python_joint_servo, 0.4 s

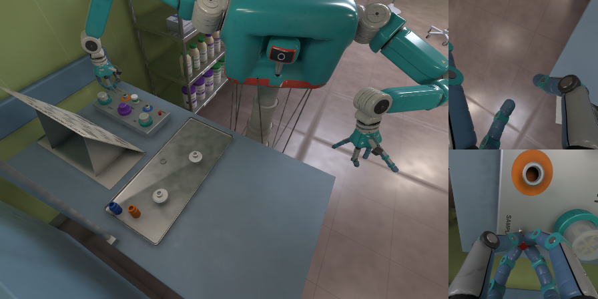R joints 69 124 -141 86 141 -35 0, 34 -741 922, 1 0 -100, 44 -90 1, 7, tips 0 -10 122, 9 0 122, 0 11 122, -11 0 122. L joints 58 56 -62 124 -124 103 25, 418 273 994, 27 28 -92, 66 -75 -3, 36, tips 0 25 124, 96 0 108, 0 -24 123, -96 0 108. Torso joints 534. Base. Camera 841 -187 1578, -59 0 -81, -5 100 3
right.servo_j([1.207, 2.159, -2.466, 1.497, 2.462, -0.605, 0.001])
right.gripper.move(0.007)
right.move_thumb(0.000, -0.010, 0.122)
right.move_index(0.009, 0.000, 0.122)
right.move_middle(0.000, 0.011, 0.122)
right.move_ring(-0.011, 0.000, 0.122)
left.servo_j([1.014, 0.984, -1.090, 2.157, -2.158, 1.800, 0.432])
left.gripper.move(0.036)
left.move_thumb(0.000, 0.025, 0.124)
left.move_index(0.096, 0.000, 0.108)
left.move_middle(0.000, -0.024, 0.123)
left.move_ring(-0.096, 0.000, 0.108)
torso.move(0.534)
base.move(0.000, 0.000, 0.000)

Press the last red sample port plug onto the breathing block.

right.servo_j([1.208, 2.154, -2.477, 1.510, 2.464, -0.585, 0.004])
right.gripper.move(0.000)
right.move_thumb(-0.001, 0.007, 0.112)
right.move_index(-0.014, 0.003, 0.104)
right.move_middle(-0.004, -0.019, 0.098)
right.move_ring(0.019, 0.002, 0.099)
left.move_index(0.096, 0.000, 0.109)
left.move_middle(0.000, -0.025, 0.123)
